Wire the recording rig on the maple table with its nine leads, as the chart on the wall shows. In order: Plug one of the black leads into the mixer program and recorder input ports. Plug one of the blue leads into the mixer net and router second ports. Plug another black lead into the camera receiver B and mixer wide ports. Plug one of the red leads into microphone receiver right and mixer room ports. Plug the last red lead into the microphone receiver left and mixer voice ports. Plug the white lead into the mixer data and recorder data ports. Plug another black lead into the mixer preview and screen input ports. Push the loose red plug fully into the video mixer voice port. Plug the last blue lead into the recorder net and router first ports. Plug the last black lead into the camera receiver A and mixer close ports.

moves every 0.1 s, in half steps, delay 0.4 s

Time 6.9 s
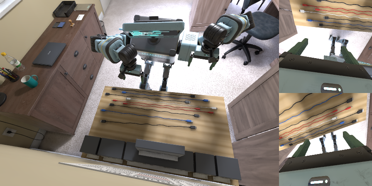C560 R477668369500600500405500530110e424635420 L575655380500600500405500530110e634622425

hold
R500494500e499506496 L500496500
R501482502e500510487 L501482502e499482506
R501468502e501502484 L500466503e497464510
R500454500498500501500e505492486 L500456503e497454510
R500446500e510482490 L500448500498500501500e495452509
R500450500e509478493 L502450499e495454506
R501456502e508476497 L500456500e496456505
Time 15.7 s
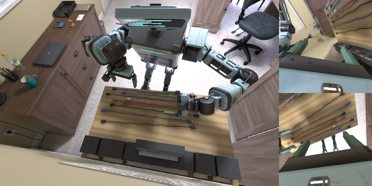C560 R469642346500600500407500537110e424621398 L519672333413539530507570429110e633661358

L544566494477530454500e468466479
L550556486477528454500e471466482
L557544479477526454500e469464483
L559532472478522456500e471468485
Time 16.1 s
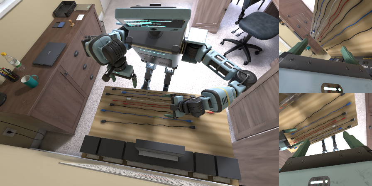C560 R469642346500600500407500537110e424621398 L525694336446575537507548413110e623654351

L559522469480520458500e476470488
L561512468480518458500e477466493
L559504465479514460500e478464494
L555498467483512462500e479466496
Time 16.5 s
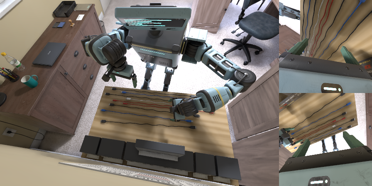C560 R469642346500600500407500537110e423621398 L535703332477592531503532405110e618649348

L553490467486512465500e479470496
L549486469485510468500e483474498
L546484472485506471500e487476500
L540482474488506474500e487480500
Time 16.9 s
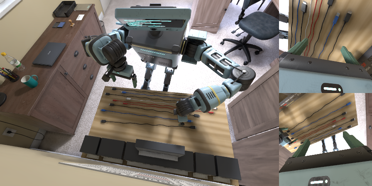C560 R469642346500600500407500537110e424621398 L549706325510598517499517401110e613642346

L534480476490506477500e487480500
L531482481492504481500e490484500
L525484486492502483500e491482502
L519488488495502486500
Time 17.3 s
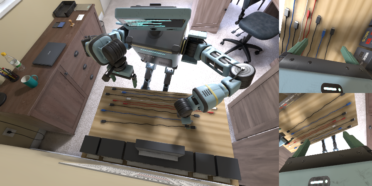C560 R469642346500600500407500537110e424621398 L560702317535593504495506400110e609634346

L514488492497502490500
L509492493498500494500
L505498496498500497500
hold
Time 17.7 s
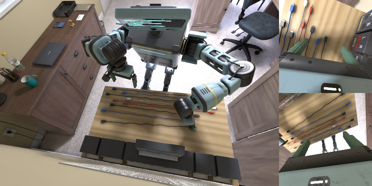C560 R469642346500600500407500537110e424621398 L565699314546589498493501400110e608632346

hold
hold
R491516495498506501460e489496509 L500504500500500500460
R480534490494516502460e475494517 L500510500500500500460
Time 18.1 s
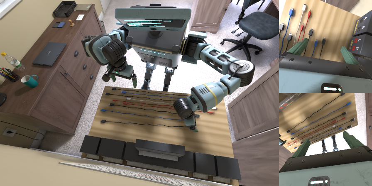C560 R469642346500600500407500537110e424621398 L567698312550587496492500400110e607631346

R468552485491524505460e465488527 L498516501500500500460
R460566481489530506460e464488528 L498520501500500500460
R456570479488532507460e466502521 L500522500500500500460
R454574477488532507465e469518512 L500522500500500500465
R456574479491532507500 L500522500
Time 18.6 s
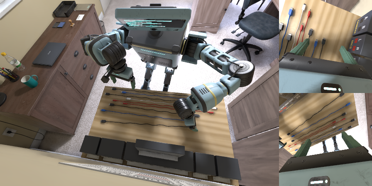C560 R467645345499600498409500542095e421621400 L567699312550587496492500400095e607631346

R454572480492532509500 L500520500
R454572480490532510500 L500522500
R454570480490532510500 L500522500
R455570482491532512500 L500522500
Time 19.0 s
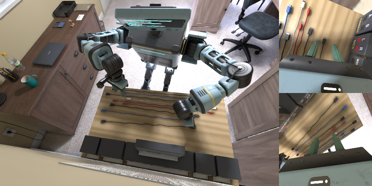C560 R457663340491599490424500565031e412622405 L567704313550587496492500400031e606633345

R455572482491532512500 L500522500
R455572482491532512500 L500522500
R454570483494532512500 L500522500
R454570483494532512500 L500522500
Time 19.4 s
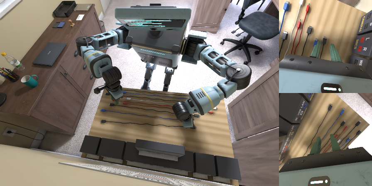C560 R446679336481597487442500582031e409629404 L567709313550587496493500400031e606636344

R454570483495532514500 L501522502
R455570484495532514500 L500522500
R455570484497532512500 L500522500
R455572484498532514500 L500522500
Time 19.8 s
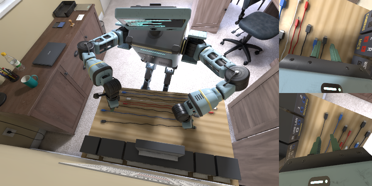C560 R436695332469594488464500593031e409636401 L567714313550587496493500400031e605638343

R458568485498530514500 L500520500
R466554489499524511500 L500516500
R477538493499518508500 L501512502
R488520497
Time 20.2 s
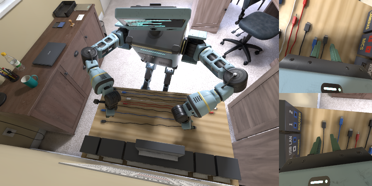C560 R426711329457590495489500599031e414645396 L567719313550587496493500400031e604640342

L500502500
R499500498500500500500
hold
hold
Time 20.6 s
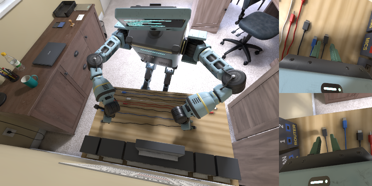C560 R420721327450587503505500600031e418651393 L567722313550587496493500400031e604642342

R494510499500502500500 L507506499
R486520498 L514514499500502500500
R480528498500504500500e501508502 L520522500e519522505
R480530498e500520500 L520524497500504500500e521526504
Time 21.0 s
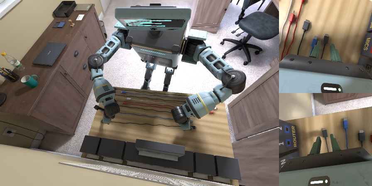C560 R419722326450587503506500600031e418652393 L567722313550587496493500400031e604642342

R486526498500502500500 L516526498e512516503
R492524499 L507522499
R496518501 L504518499
R498514501 L504514499
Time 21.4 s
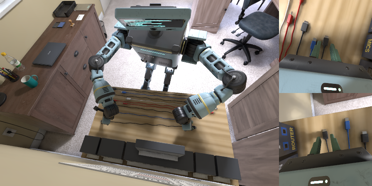C560 R416726326450587504508500600031e418654393 L570725312550587496492500400031e606644342

R498508501
hold
hold
R500500500500500500469 L498500501500500500469
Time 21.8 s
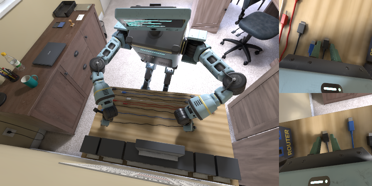C560 R414731326450587505509500600031e419658393 L572730312550587495490500400031e607647343

hold
L500500500
hold
hold
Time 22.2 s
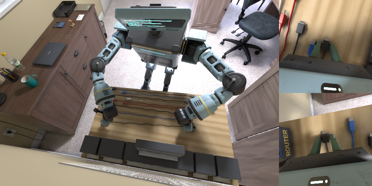C560 R414732326450587505509500600029e419658393 L572731312550587495490500400031e607648342

hold
R503482498500496500500 L493482498500504500500
R508460494500492500500 L486462495500508500500
R513440490500486500500 L474442492500514500500
R519432488500480500500 L463432488500522500500
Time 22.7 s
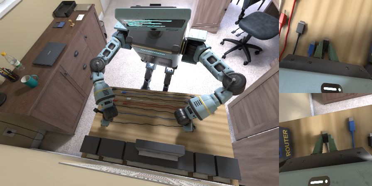C560 R414732326450587505509500600019e419658393 L572731312550587495490500400019e607648342

R526444485500474500500 L449444486500530500500
R534464481500470500500 L439464487502534499500
R537480479500466500500 L435478485500536500500
R537484479500466500500 L435486485500538500500e457484490
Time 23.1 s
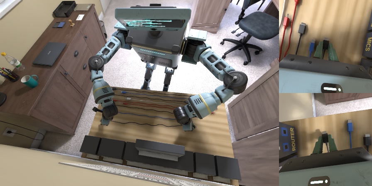C560 R416723324450586500500500600019e417651394 L568721311549587491482500402019e606642343

R536488482500466500500 L433490486500538500500
R535492480499466498500 L433492486500538503500
R537494479499466498500 L433496486501538502500
R538496481500466500500 L433496486500538500500
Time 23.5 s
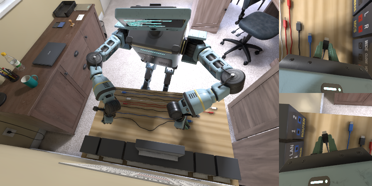C560 R422715321451586490480500598019e417648394 L557714308546587480460500408019e600640341

R538496481500466500500 L432496487498538501500
R538496481500466500500 L432498487498536501500
R539496482500466500500 L432498487500536500500
R539496482500466500500 L432498487500538500500
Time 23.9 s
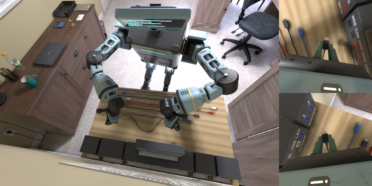C560 R432713316456587476452500588019e418646394 L540712305537587467432501427019e589637339

R540498479500466500500 L432498487500538500500
R540498479499464498500 L433498486500538500500e467494500
R538500481499466498500 L433500486500538503500
R535502480500466500500 L433502486500538503500
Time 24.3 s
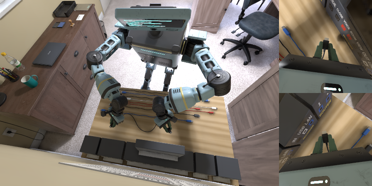C560 R440712311464586465431500572019e419645393 L525711302526587457414500449019e581638338

R537506479500466500500 L436508486500538500500
R533510477500466500500 L441512483500536500500
R525524473500466500500 L450524478500536500500
R519536470499468498500 L459534474498534501500
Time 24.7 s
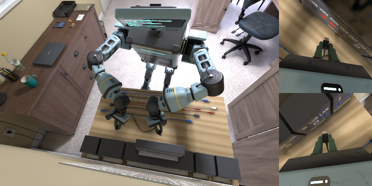C560 R448712308473586457416501554019e420646393 L512711300514587452404500472019e575637338

R515536473499476498500 L472536476498528501500
R507526479500484500500 L484528482500520500500
R503512490500490500500 L493516491500510500500
hold
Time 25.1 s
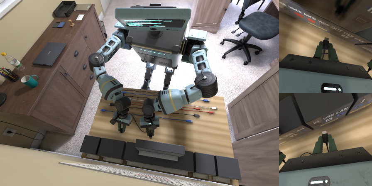C560 R455715302485587452405500530019e422649391 L498714296500587450400500501019e570641338

R500500500
hold
L502500499
R495502491 L504496492501502502500
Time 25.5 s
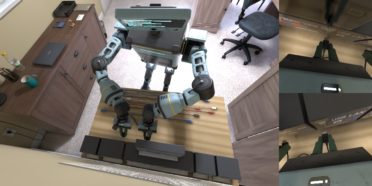C560 R457721298492587450401501516019e424654390 L494720292492586450401500516019e568645337

R492504481501498502500 L506492482
R494502479 L505494481
R495500484 L501500484
R496498485 L497502487
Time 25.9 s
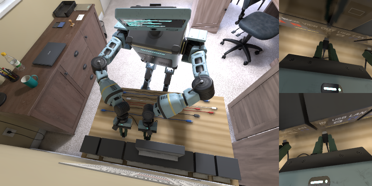C560 R456721297493587450401501516019e424654390 L494720292491586451401499517019e569645337

R496500485 L497500487
R499500486 L497498487
R498500484 L496500482
R497500480 L496500478
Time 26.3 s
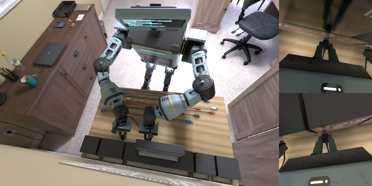C560 R455721293492587451401500515019e428656388 L494719288491587451401499517019e569646337

R497500477 L497500477
R497500477 L497500477497502500500
R499500486 L498500484
R499500496 L500500497
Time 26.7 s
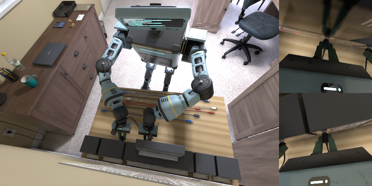C560 R455721292492587452401500515019e430657388 L494719287491587452401499517019e568647337

R501500504 L502500506
R502500506 L501500507
hold
hold
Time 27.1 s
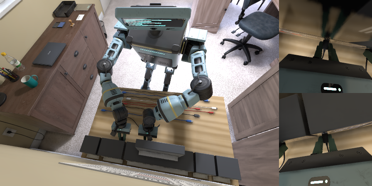C560 R455721291492587452401500515019e431657387 L494719285491587452402500518019e567647337

R501500504502500499510 L502500506500500500510
hold
L501498504
hold
